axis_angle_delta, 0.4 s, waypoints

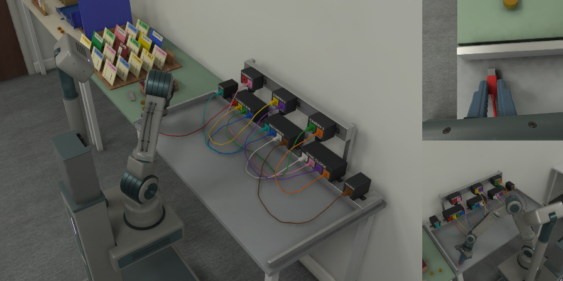R 316 434 19, -2 49 -87, 100 4 0, 13. Base. Camera -368 -1210 1279, 41 67 -62, 84 -54 -2

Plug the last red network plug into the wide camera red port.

position: 1.5 -2.3 6.1; rotation: 0.01 -0.01 -1.00 10.0; gripper: 0.0
base: 0.0 0.0 0.0
